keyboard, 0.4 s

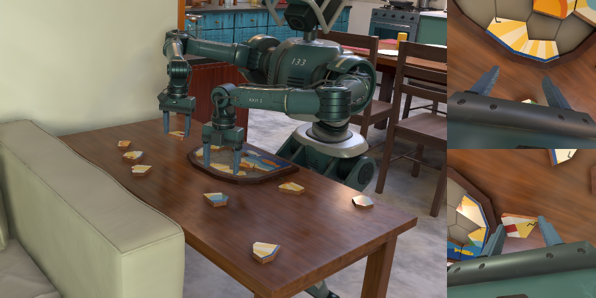R -130 538 1562, -1 100 -1, -96 -1 27, 61. L 19 552 1315, 0 100 1, 90 0 -43, 82. Base. Camera 605, 2 35 93, 100 -5 0

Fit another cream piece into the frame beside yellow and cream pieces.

R> d93 f10 s35 e27 x5 L> a11 f10 s91 q8
